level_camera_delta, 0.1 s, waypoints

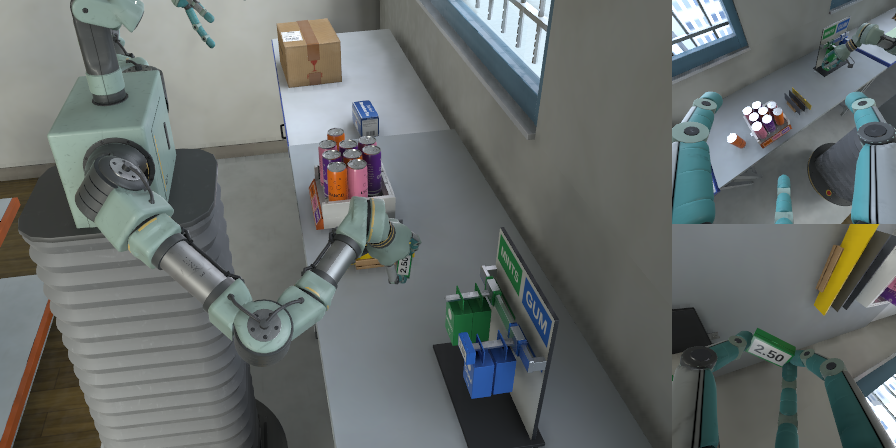R 108 865 1113, 35 78 52, 18 -61 77, 34, tips 0 -47 149, 6 12 147, -6 12 147. L -298 498 1592, 74 58 -34, -15 -34 -93, 142, tips 0 82 147, 71 -41 147, -71 -41 147. Base. Camera 1047, -2 57 82, 100 4 0

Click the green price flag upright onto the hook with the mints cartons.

R503490479517536510486t500537489i489476488m510475488 L501500500500500500500 B500500500
